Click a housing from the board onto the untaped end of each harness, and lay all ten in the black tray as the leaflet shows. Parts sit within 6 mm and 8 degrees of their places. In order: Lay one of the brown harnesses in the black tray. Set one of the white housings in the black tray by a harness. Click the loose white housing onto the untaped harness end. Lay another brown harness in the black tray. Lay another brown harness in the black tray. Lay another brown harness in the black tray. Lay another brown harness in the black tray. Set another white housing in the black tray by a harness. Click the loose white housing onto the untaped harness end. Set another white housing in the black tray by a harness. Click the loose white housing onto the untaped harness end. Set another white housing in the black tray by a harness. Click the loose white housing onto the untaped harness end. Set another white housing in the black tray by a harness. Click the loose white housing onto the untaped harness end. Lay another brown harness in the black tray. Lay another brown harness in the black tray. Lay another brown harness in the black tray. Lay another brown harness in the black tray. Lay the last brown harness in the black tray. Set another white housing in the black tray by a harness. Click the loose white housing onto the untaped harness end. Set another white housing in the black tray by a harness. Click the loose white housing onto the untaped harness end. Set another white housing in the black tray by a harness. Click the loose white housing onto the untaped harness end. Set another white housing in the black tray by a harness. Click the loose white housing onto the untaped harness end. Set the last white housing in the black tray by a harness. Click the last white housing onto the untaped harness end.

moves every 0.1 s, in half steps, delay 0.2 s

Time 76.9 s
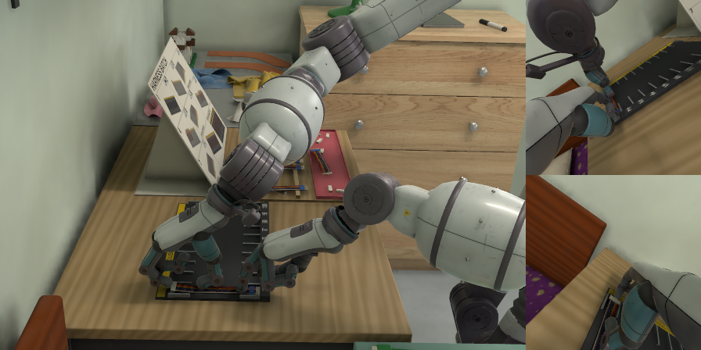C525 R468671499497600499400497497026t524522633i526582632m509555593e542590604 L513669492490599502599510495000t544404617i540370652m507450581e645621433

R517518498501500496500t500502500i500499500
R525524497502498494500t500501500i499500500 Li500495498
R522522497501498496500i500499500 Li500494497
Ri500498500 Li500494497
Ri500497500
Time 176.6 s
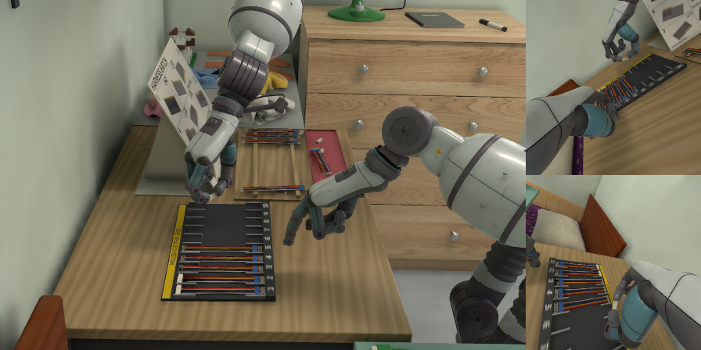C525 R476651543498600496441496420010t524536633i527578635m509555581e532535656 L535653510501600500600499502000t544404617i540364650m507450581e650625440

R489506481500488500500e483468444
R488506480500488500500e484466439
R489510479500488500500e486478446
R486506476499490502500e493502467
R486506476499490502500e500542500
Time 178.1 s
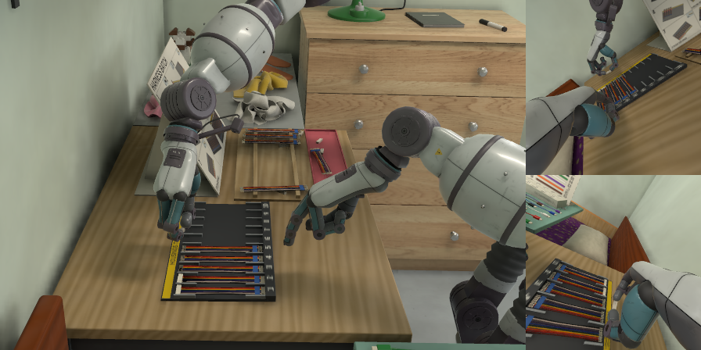C525 R465657522499600495475495403010t524536633i526578636m509555581e529555633 L535653510501600500600499502000t544404617i540364650m507450581e650625440

hold
hold
R482518471500484500500
R469538445500470500500
R479550448498474499500e511570407
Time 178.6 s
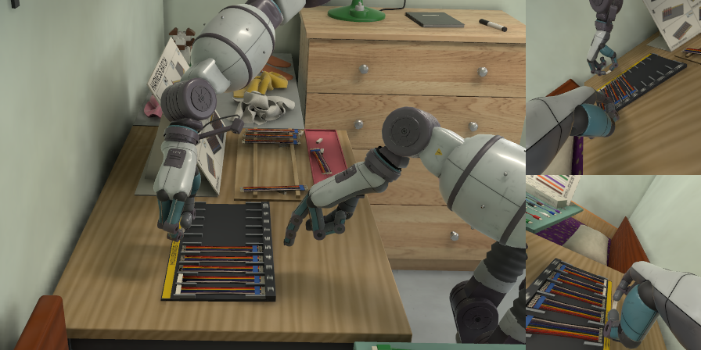C525 R465657522499600495476495403010t525536633i526578636m509555581e529556633 L535653510501600500600499502000t544404617i540364650m507450581e650625440

R488538473500488500500e506534446
R494522495e506516476
R503518500
R499504502500500503500
R498502499
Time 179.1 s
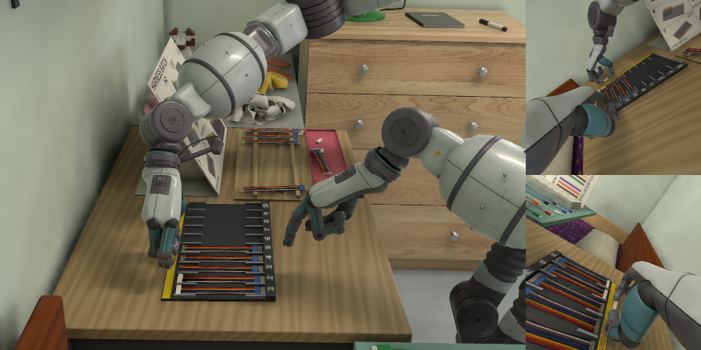C525 R461667513501600495491495401010t525536633i526578636m509555581e531569616 L535653510501600500600499502000t544404617i540364650m507450581e650625440

hold
Ri501496498
R500500500
hold
R500502500500498500500
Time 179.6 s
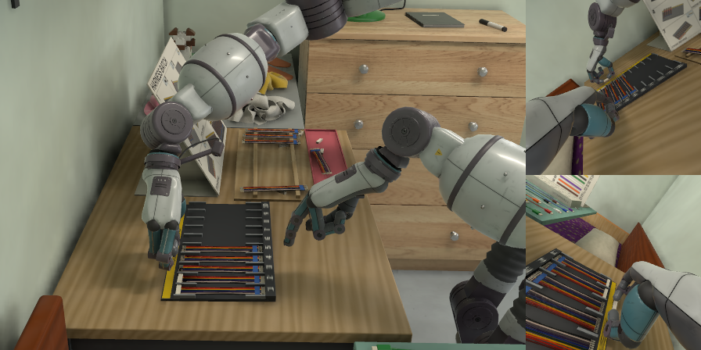C525 R460667513500600495491495400010t525536633i526578636m509555581e532570616 L535653510501600500600499502000t544404617i540364650m507450581e650625440

R500510497500494500500
R501520496500492500500
R502524494500494500500
R501518498
R499510502500498500500
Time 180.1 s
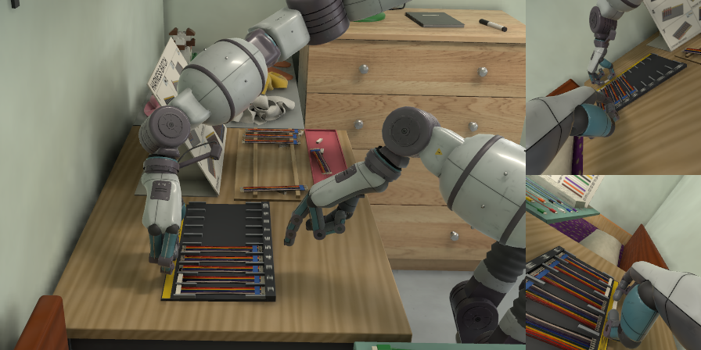C525 R461670513500600495495495400010t525536633i526578636m509555581e532572613 L535653510501600500600499502000t544404617i540364650m507450581e650625440

R500508500
hold
hold
hold
Rt500502500i500498499
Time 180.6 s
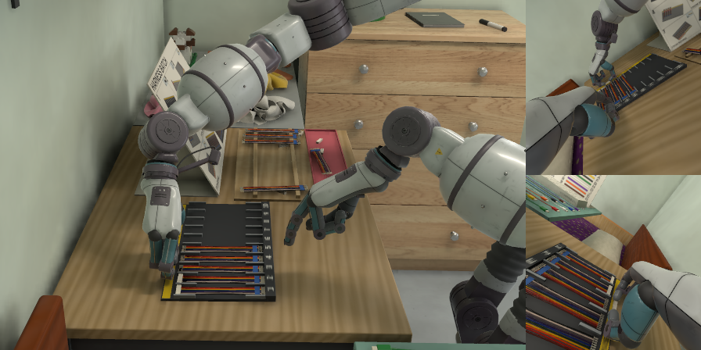C525 R461672513500600495497495400010t525536633i526578636m509555581e533574611 L535653510501600500600499502000t544404617i540364650m507450581e650625440

R500500500t500501500i500500501
Rt500499500i500501500
hold
Rt500498500i500502500
Rt500498500i500502500
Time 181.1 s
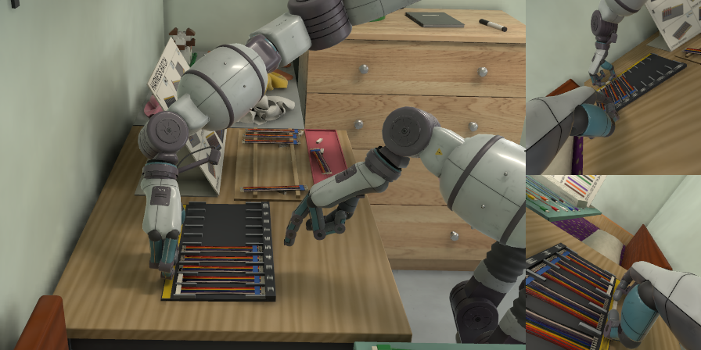C525 R461672513500600495497495400010t524536633i526579636m509555581e533574611 L535653510501600500600499502000t544404617i540364650m507450581e650625440

Rt500497500i499503500m500500501
Rt500499500i499503499m500499506
Rm500500507
Rm500500508
Rm500500506
hold
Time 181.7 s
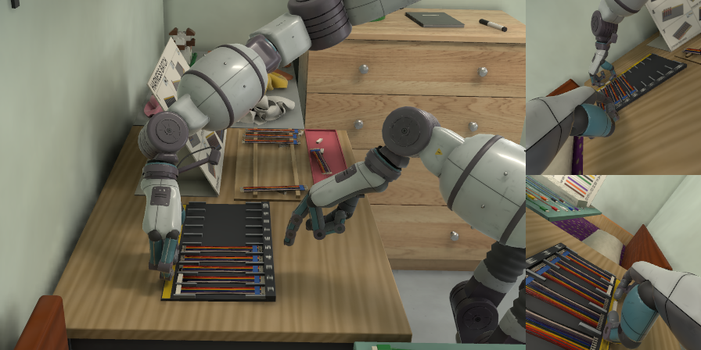C525 R461672513500600495497495400015t524533633i526583635m509554587e533574611 L535653510501600500600499502000t544404617i540364650m507450581e650625440

Rm500500502
hold
hold
Rt500499500i500501500
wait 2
R499500502500502500500
R498500503
R496500505500504500500
R496502505
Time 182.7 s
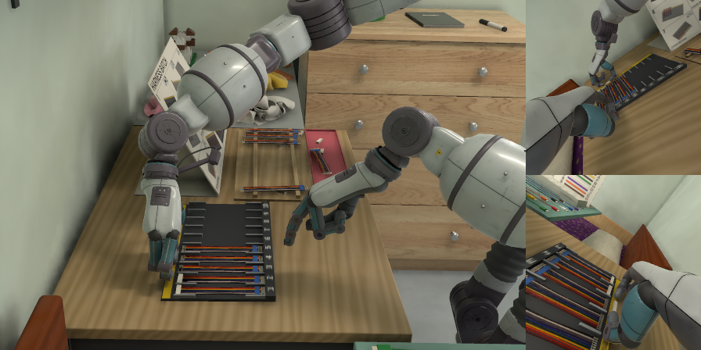C525 R460672513500600495496495400016t524533633i526584635m509554592e533574611 L535653510501600500600499502000t544404617i540364650m507450581e650625440

R496502505
R496502505500502500500
R496500505500504500500
hold
hold
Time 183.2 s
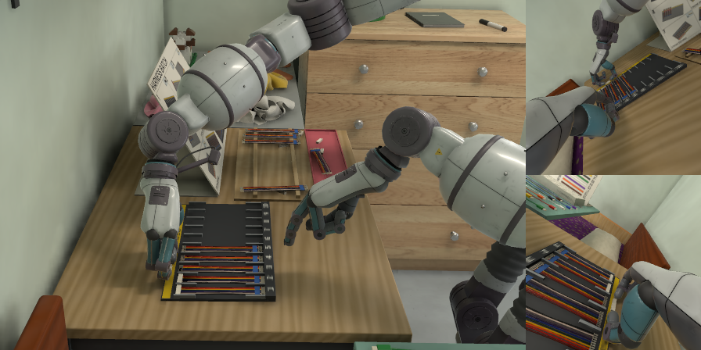C525 R459672514500600495494495400016t524533633i526584635m509554592e533574612 L535653510501600500600499502000t544404617i540364650m507450581e650625440

R497500500
hold
hold
hold
hold
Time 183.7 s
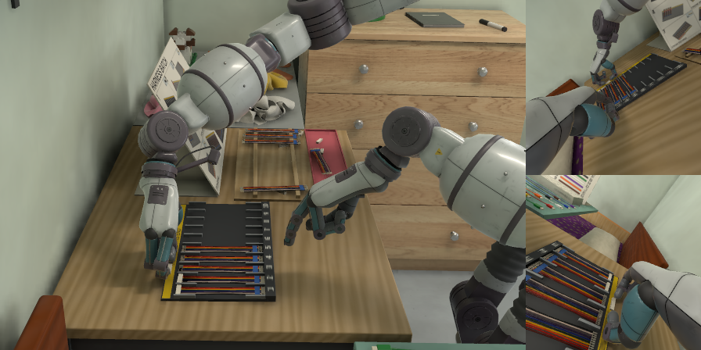C525 R459672514500600495493495400016t524533633i526584635m509554592e533574612 L535653510501600500600499502000t544404617i540364650m507450581e650625440

hold
R502500501
R500500503
hold
hold
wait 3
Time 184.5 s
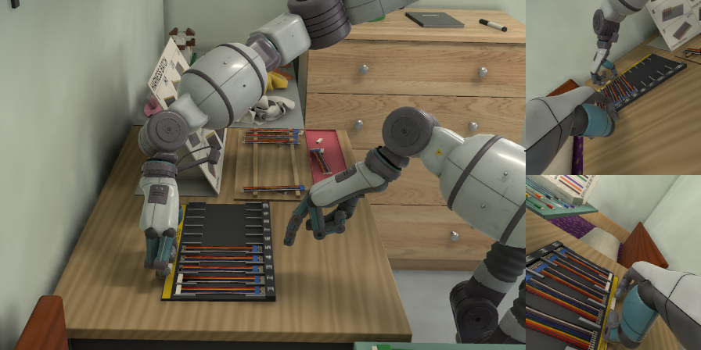C525 R459672515500600495493495400016t524533633i526584635m509554592e533574613 L535653510501600500600499502000t544404617i540364650m507450581e650625440

hold
hold
R500500497
R499500494
R501500496
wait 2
R500500500
R500498500 L497502500
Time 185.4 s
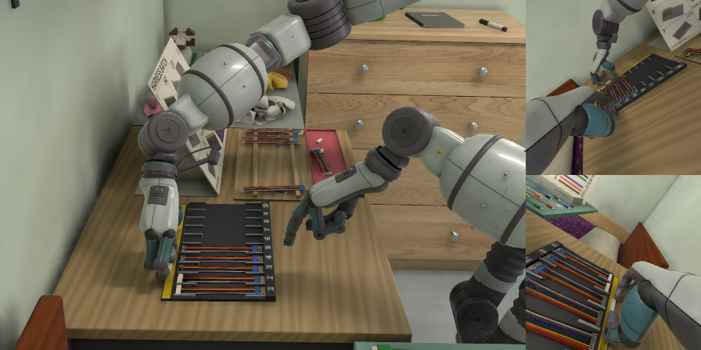C525 R459672514500600495493495400016t524533633i526584635m509554592e533574612 L535653510501600500600499502000t544404617i540364650m507450581e650625440

R500490500 L482508501
R500480500500502500500t500498500i500502500e492480514 L460518502
R501482496500516500500t500495500i499505500e489470524 L439528503
R503492492501532498500t500493501i499506500 L428534505500498500500
R507498491501538498500t500495500 L446528504
R507498491500540500500 L474522500e485504506
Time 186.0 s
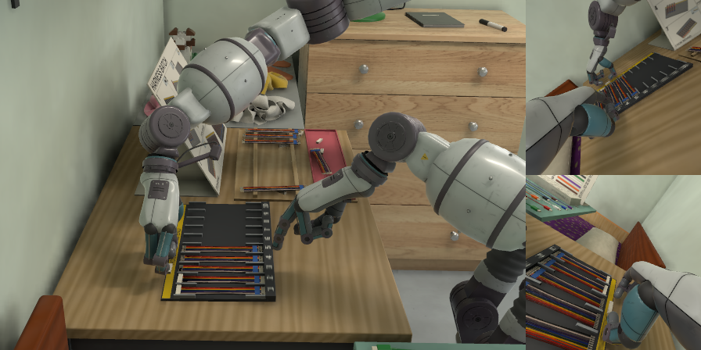C525 R459669514500600495488495401019t524531633i525586635m509554592e532571615 L528656510501600500600499502000t544404617i540364650m507450581e644627443

R509498489500540500500 L491516498e498498499
R509498489500534500500 L496512499
R506498492500524500500e480428467 L497506500
R504502498500516500500e484438465
R504502495503514500500 L497502500
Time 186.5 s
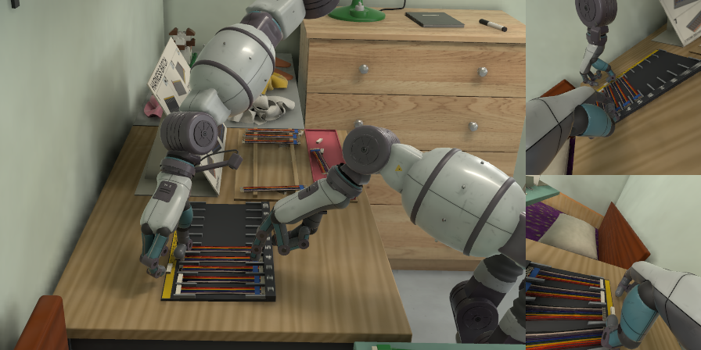C525 R461669511499600496455496411026t524526633i525590635m509554592e527556616 L520662511501600500600499503000t544404617i540364650m507450581e639629445

R501500496503514500500
R502498497501514498500e493452457
R506500499501512498500e497482488 L501502498
R504500498501514498500e498504506
R500498497500514500500 L497502500
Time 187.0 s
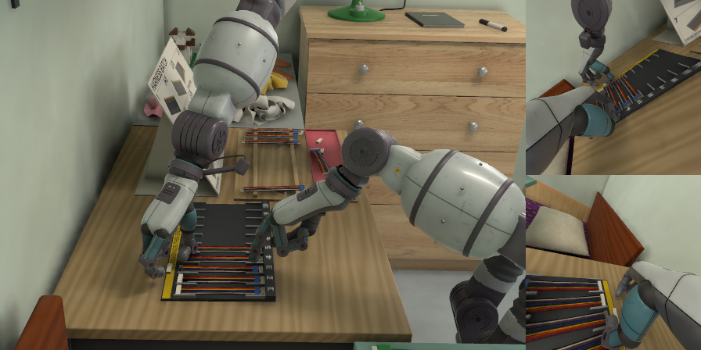C525 R461669510499600496443496418026t524526633i525590635m509554592e524541605 L520663511501600500600499503000t544404617i540364650m507450581e639629446

R500500497502514501500
R503500492502520501500
R506500489500536500500 L499500502
R505500486500550500500e521588539 L499502502
R504498488502560501500e524584518
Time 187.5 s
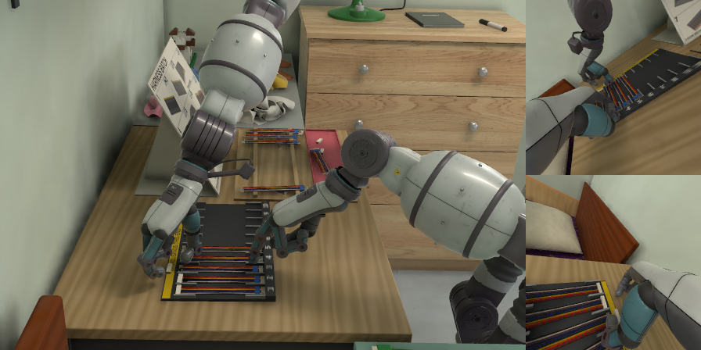C525 R462669509499600498433497426026t524526633i525590635m509554592e525546609 L519663511501600500600499503000t544404617i540364650m507450581e639629446

R508498486503568500500e519564489
R510500497503568500500e512542479
R513504515503562500500e509530485
R509502530503544500500e506514502
R506500535503522500500
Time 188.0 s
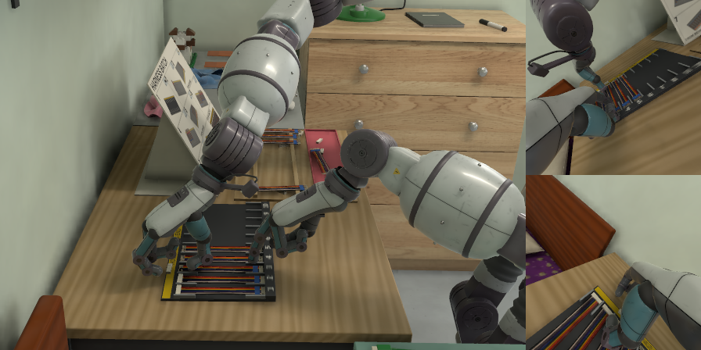C525 R464669507499600499404499471026t524526633i525590635m509554592e529563612 L519664511501600500600499503000t544404617i540364650m507450581e639629446

R505504529
R502502520501502498500
R501498508
R503500502
hold
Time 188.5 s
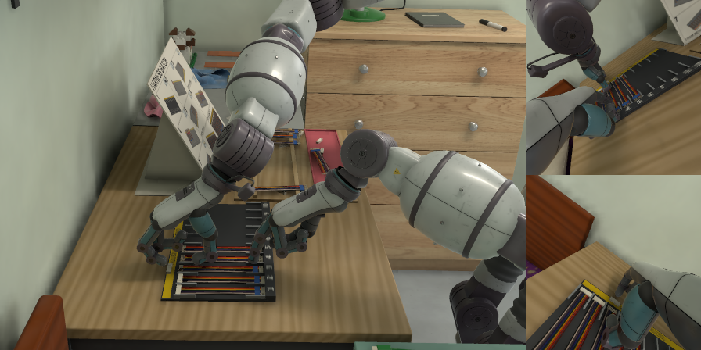C525 R465669514499600500400499491026t524526633i525590635m509554592e530565615 L519663511501600500600499503000t544404617i540364650m507450581e639629446

hold
hold
R496504502501500493500 L499514502
R493508502503498487500 L500528503
R493512502501496486500 L504536501
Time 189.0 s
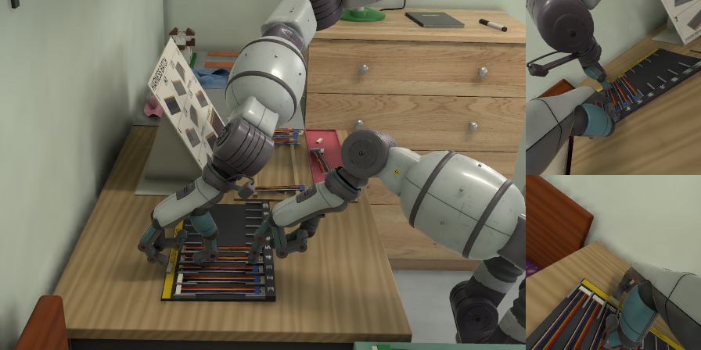C525 R466669515500600500400500491026t524526633i525590635m509554592e530565616 L519663511501600500600499503000t544404617i540364650m507450581e639629446

R496514502500498490500 L507534498
L511534499
R500506500500500497500 L514540498i500503501
L510536497
Li500507503
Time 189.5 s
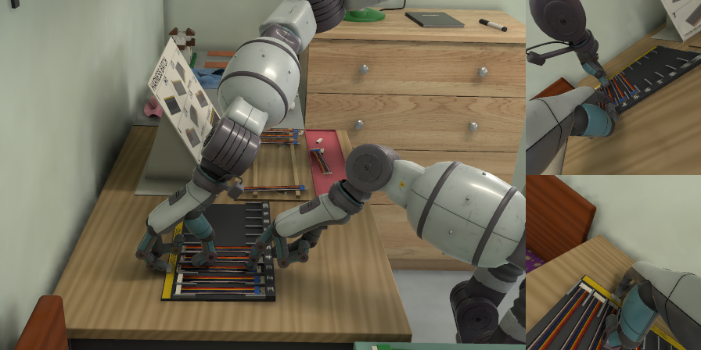C525 R466671515509600501401509490026t524526633i525590635m509554592e530566614 L520669511497600501600503503000t544404617i540357647m507450581e643629447

Li499514506
Li499516507
Li499517507
Ri500501500 Li499518507
Li498519508
R500500500 Li498520508
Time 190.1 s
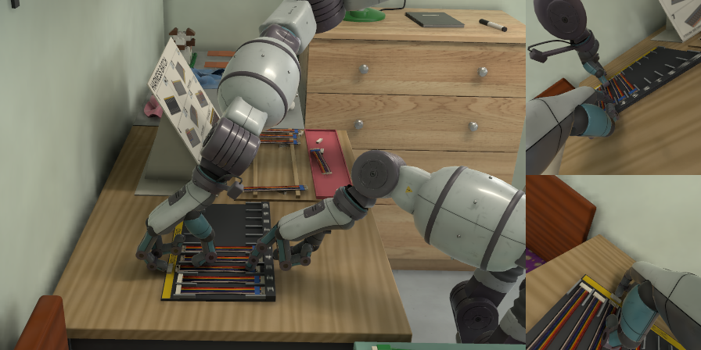C525 R465671515509600500401509490026t524526633i525590635m509554592e530566614 L520670511494600501600506503000t544404617i541354645m507450581e646629447

R507500501e498492503 Li498522508
R513502500502500501500 Li498519507
R517502498500500503500 Li498520507
R518504499499500504500 Li498521507
R518506499499500507500
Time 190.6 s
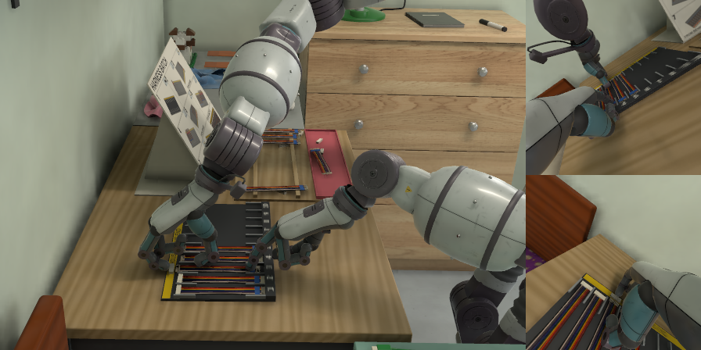C525 R467671516509600501401509490026t524526633i525591635m509554592e530565614 L520670511494600501600506503000t544404617i541357646m507450581e646629447

R518510499500500510500i500497500 Li498522507
R518512499500500510500 Li498522507
R513512500499498507500i501495500
R508512499i501492500 Li497522507
Ri501490499
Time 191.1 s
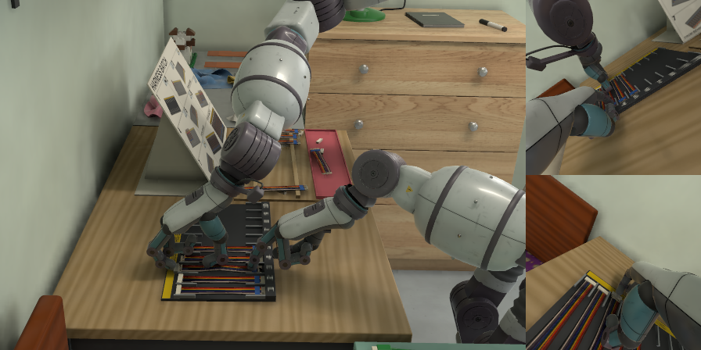C525 R471672516501600500400501490028t524526633i524596635m509554592e531566617 L520670511493600502600507503000t544404617i541359647m507450581e646629447

Rt500499501i501489499 Li496523508
Ri501488498
R511512499i502487498 Li496525508
R518512499i502486498e499502502 Li496525507
R526514500i502485497e500502503
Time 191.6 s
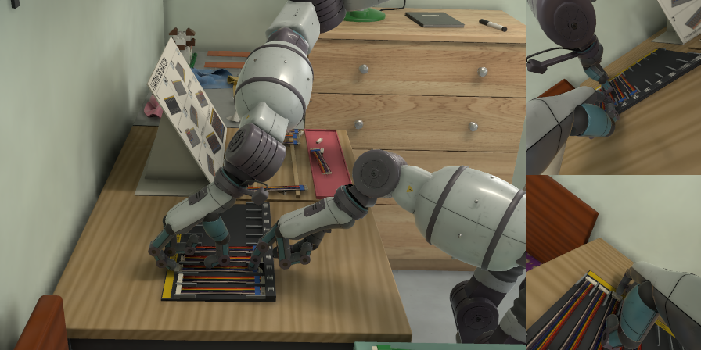C525 R471672515499600500401499489029t524526633i524596636m509554592e531567618 L520670511493600502600507503000t544404617i541361649m507450581e646629447

R528514499i502483497
R531516499i502480496 Li496525507
R534516499i503477495 L508530496495500481500i496525506
R531518499i503474493
Rt500498501i502480498
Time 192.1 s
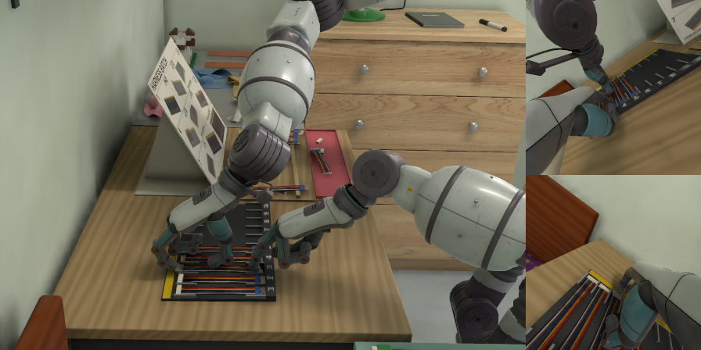C525 R473671515498600499401498489032t524526634i524602637m509554592e531566618 L520669511492600502600508502000t544404617i541363649m507450581e646629446

R516518499t500501501i501485499m500500499
R506518499t501505500i502483498m500500496 L505534496i497521505
R503518500t500506499i502482497
R500518500t500502500i501486499m500500496 Li497520505
R503516500m500500496
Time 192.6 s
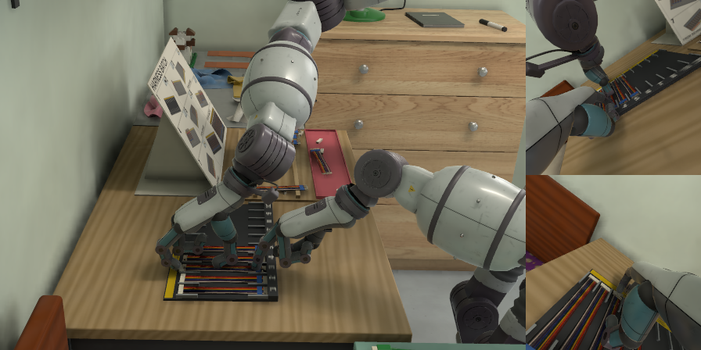C525 R474671515498600499401498489030t524528634i523602637m509554590e531567619 L520669511491600502600508502000t544404617i540366650m507450581e647629446

R503514500502502491500t500498501 Li497519505
R500512500501502488500m500500498
R494510501503500487500t500495500i501492498m499500507 Li497519505
R487508500502500484500i501492497e495488486
R477504500501500483500i501492497 Li497518505
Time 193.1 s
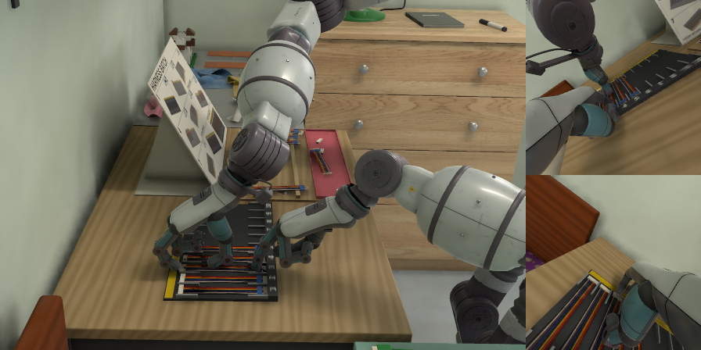C525 R473671515501600500401501490027t524529634i523598637m509554585e531566618 L520669511492600502600508502000t544404617i540366650m507450581e647629446

R480502500500500487500i501493498
hold
Ri500501501 Li497517505
Ri499503501 L505534496
R497506498 Li498516504
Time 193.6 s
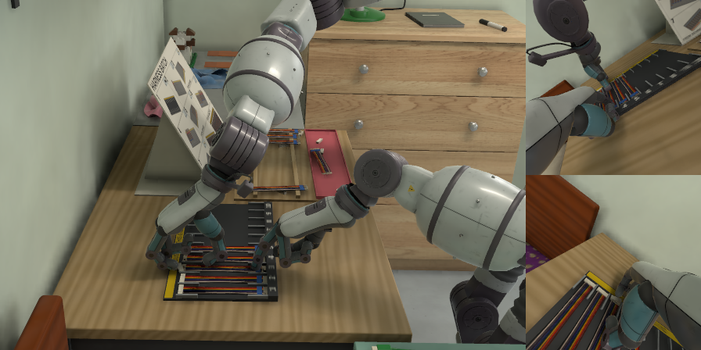C525 R470671516511599501401511489027t524524633i525589634m508554592e530564615 L520669511492600502600508502000t544404617i540366650m507450581e646629446

hold
R498508499501500506500 Li498515504
R502512501499502517500
R504514501499502524500 Li498514504
R504514501498500526500e505516509
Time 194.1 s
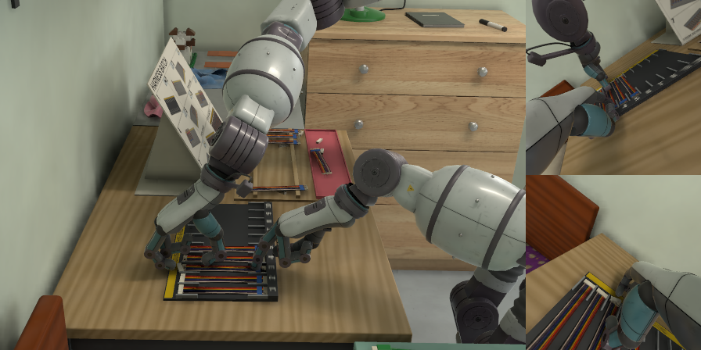C525 R470671515509600501401509490028t524524633i525592635m508554592e530564615 L520669511492600502600508502000t544404617i540366651m507450581e646629446

R502512501497500520500i500501500 Li498514504
R500514497 Li498513504
R498516496
R496516495502500501500t501498502 Li498513504
R496516495
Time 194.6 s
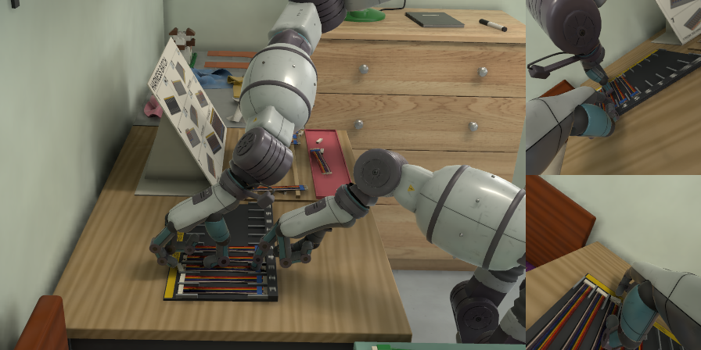C525 R470671515492600498401491490028t523525632i525592635m508554592e531567618 L520669511492600502600508502000t544404617i540365650m507450581e646629446

Li498513503
Rt503497502
Rt504497503
Li498514504
Rt505497503 Li498515504
Rt505496503 Li498515505
